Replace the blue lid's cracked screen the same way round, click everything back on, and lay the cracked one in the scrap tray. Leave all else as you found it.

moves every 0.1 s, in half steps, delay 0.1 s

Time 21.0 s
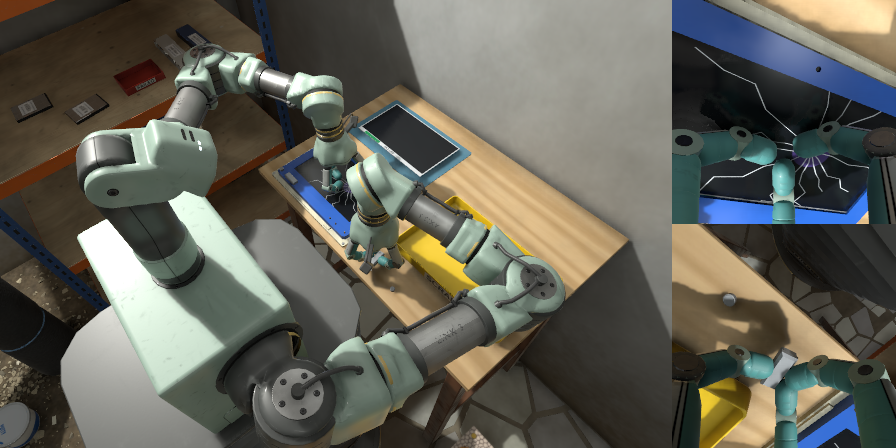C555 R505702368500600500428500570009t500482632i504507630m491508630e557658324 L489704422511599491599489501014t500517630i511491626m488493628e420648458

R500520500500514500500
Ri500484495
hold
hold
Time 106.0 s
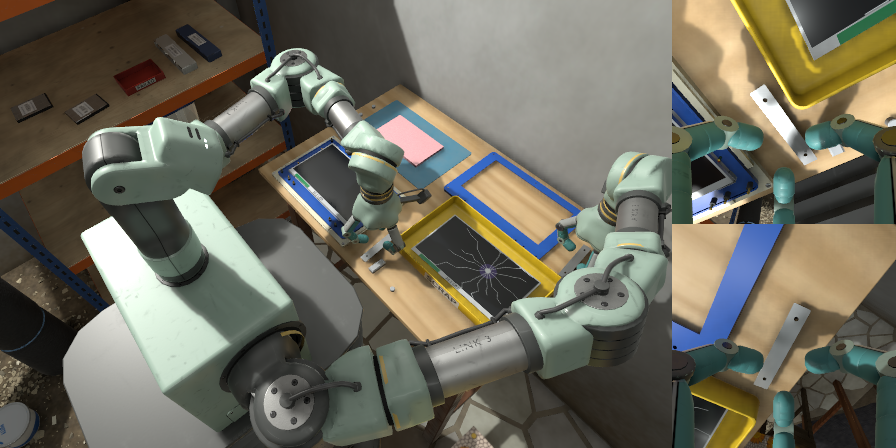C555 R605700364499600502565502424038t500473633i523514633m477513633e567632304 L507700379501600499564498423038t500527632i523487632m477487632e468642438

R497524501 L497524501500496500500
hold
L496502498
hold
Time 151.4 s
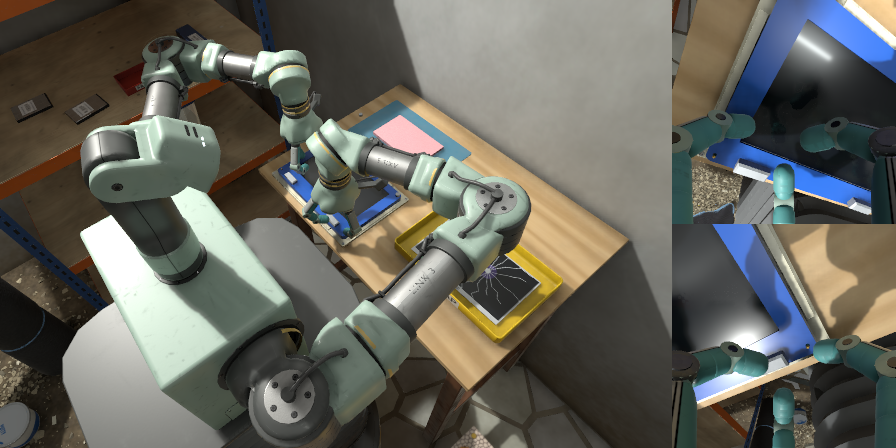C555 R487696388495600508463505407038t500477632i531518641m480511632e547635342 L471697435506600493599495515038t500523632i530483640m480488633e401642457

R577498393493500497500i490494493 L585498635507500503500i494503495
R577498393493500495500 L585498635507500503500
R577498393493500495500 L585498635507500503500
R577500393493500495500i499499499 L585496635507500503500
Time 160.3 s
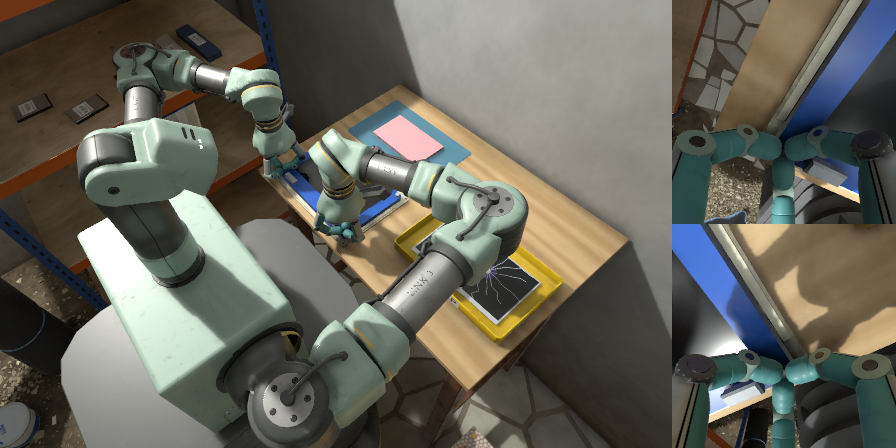C555 R489702386500600500463500407005t500490631i510505631m491505631e545637344 L452703433501600500599499515005t500510631i510494631m491494630e385642454

Rt500495500i504502500m496502500 Lt500505500i504498500m497498500
R500492496t500491501i508504501m492504501 L497492497t500510502i508496501m492496501
R500466496t500484502i514509502m486509502 L499466497t500520503i516491501m482490502
R505436498t500483503i515509503m484509503 L502436501t500525504i515491503m482490503
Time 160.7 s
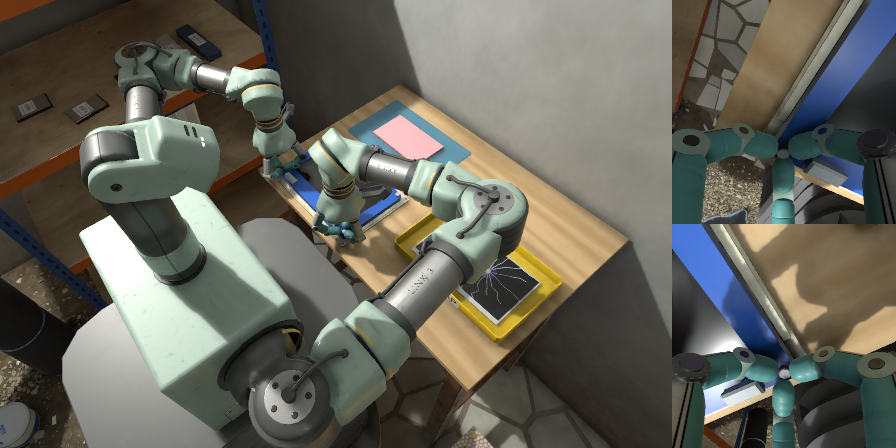C555 R489702386500600500464500407014t500485631i514507631m487507631e545637344 L452703433500600500599500514014t500514630i513492631m488492630e385642454

R523408503m488507502 L514406512t500516502m488493503
R547394511t500494501 L528392527t500504501i505497502m495498502
R574394515 L545390547m499500501
R591398521 L555396560t500497500
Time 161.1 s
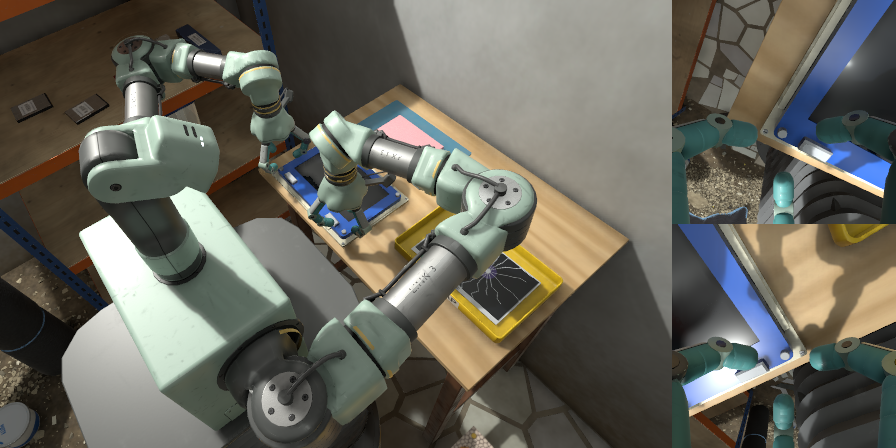C555 R492691386500600500464500407047t500468634i528516633m473516633e546628342 L454692435501600500599499514052t500536634i528484634m471483634e386638454

R594410519 L558406563
R584422517 L552420558
R556446510 L535444541
hold
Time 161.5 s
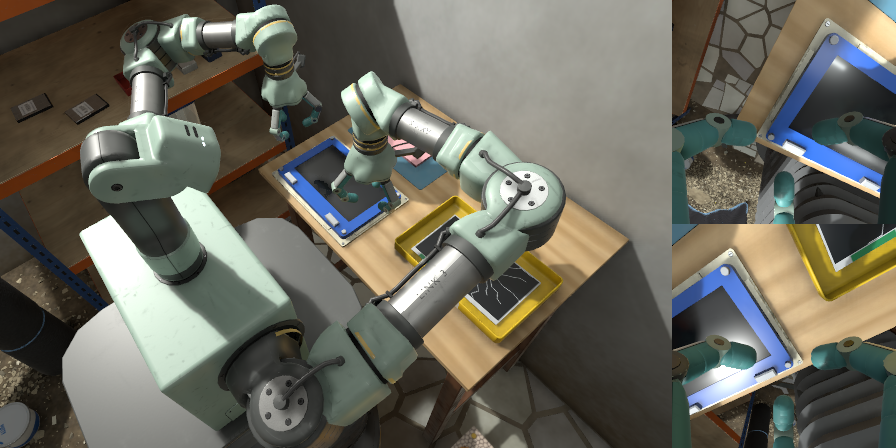C555 R506677390499600500463500407049t500467634i528516634m472516634e549617334 L462677445500600500599500514050t500533634i528483634m471484634e394632456

hold
R501496498
hold
R501498498
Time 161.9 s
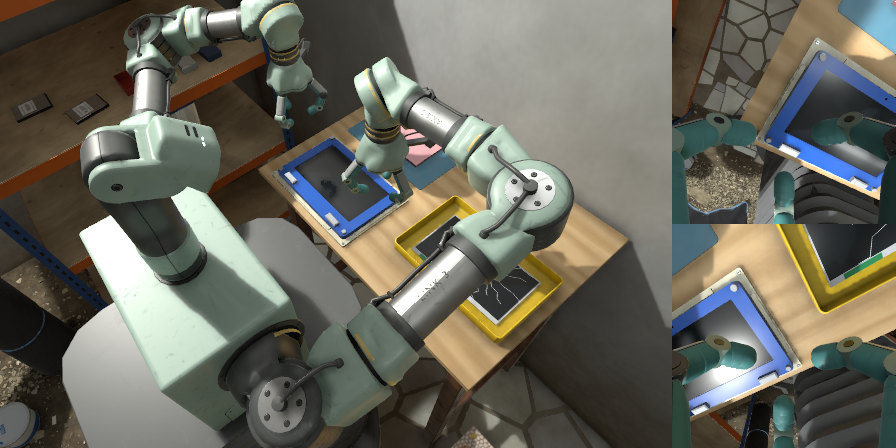C555 R509673390500600500464500407049t500467634i528516634m472516634e550615333 L464673448500600500599500514050t500533634i528483634m471484634e396629456

hold
hold
hold
hold
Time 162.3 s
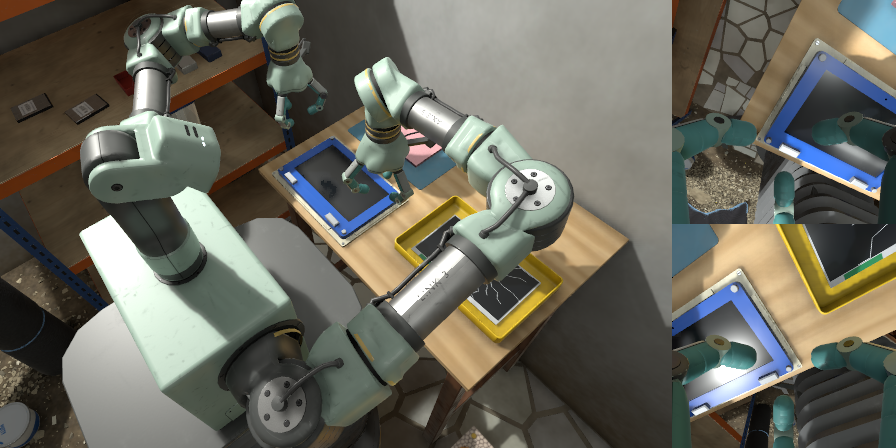C555 R510673391500600500463500407049t500467634i528516634m472516634e550615332 L465673448500600500599500514050t500533634i528483634m471484634e396629456

hold
hold
hold
hold
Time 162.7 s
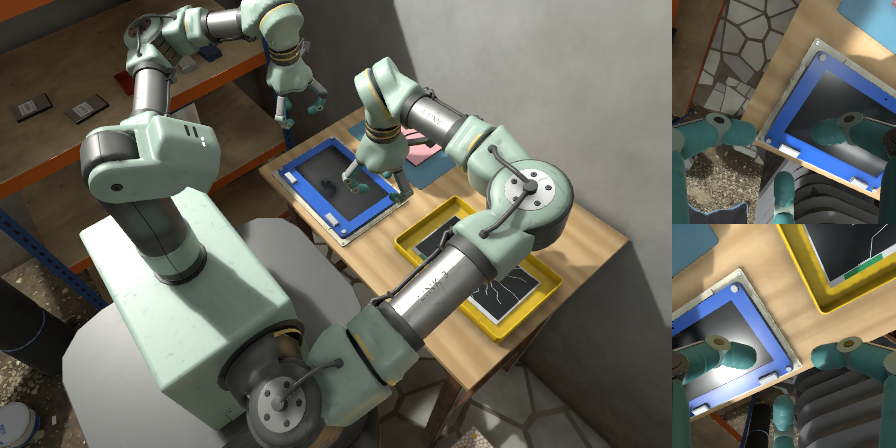C555 R510673391500600500463500407049t500467634i528516634m472516634e550615333 L465673447500600500599500514050t500533634i528483634m471484634e396629456

done
